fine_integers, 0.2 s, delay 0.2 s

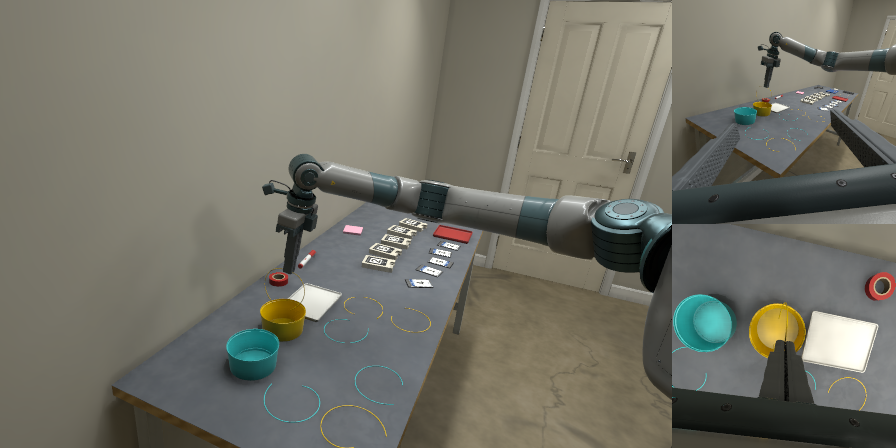R 603 -678 183, 11 -9 -99, -62 -78 0, 1. L 619 54 277, -16 -98 -7, -95 14 27, 128. Camera 804 286 685, -29 -89 -36, -96 29 6
60289,-67818,18289,29169,-10162,2025,143,61940,5368,27722,12779,-11431,8579,12800

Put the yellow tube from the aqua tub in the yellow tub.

59814,-67256,12982,29170,-10160,2025,390,61947,5357,27714,12769,-11432,8590,12800
